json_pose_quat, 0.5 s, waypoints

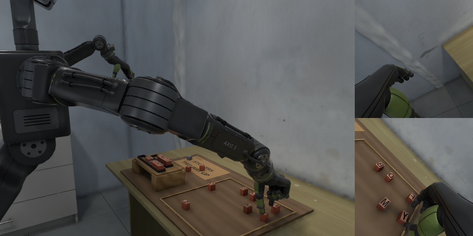R 547 -467 57, 7 2 -100, 98 21 7, 20, tips 15 22 124, 16 71 126, 6 43 74, -10 40 66, -22 39 59. L 462 418 355, -1 0 -100, -100 -9 1, 96, tips 15 12 123, 21 -106 124, 4 -106 125, -13 -107 122, -28 -104 102. Base. Camera -33 -952 462, 50 84 -20, 86 -52 -1
{"right": {"position": [0.547, -0.467, 0.057], "rotation": [0.020, 0.628, 0.777, 0.030], "gripper": 0.020, "thumb": [0.015, 0.022, 0.124], "index": [0.016, 0.071, 0.126], "middle": [0.006, 0.043, 0.074], "ring": [-0.010, 0.040, 0.066], "little": [-0.022, 0.039, 0.059]}, "left": {"position": [0.462, 0.418, 0.355], "rotation": [0.001, 0.739, -0.673, -0.004], "gripper": 0.096, "thumb": [0.015, 0.012, 0.123], "index": [0.021, -0.106, 0.124], "middle": [0.004, -0.106, 0.125], "ring": [-0.013, -0.107, 0.122], "little": [-0.028, -0.104, 0.102]}, "base": [0.000, 0.000, 0.000]}

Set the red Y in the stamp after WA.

{"right": {"position": [0.545, -0.463, 0.049], "rotation": [0.018, 0.614, 0.788, 0.024], "thumb": [0.015, 0.023, 0.124], "index": [0.015, 0.071, 0.126], "middle": [0.006, 0.044, 0.073], "little": [-0.021, 0.039, 0.058]}, "left": {"position": [0.461, 0.419, 0.356], "rotation": [0.001, 0.738, -0.675, -0.004]}, "base": [-0.001, -0.001, 0.000]}
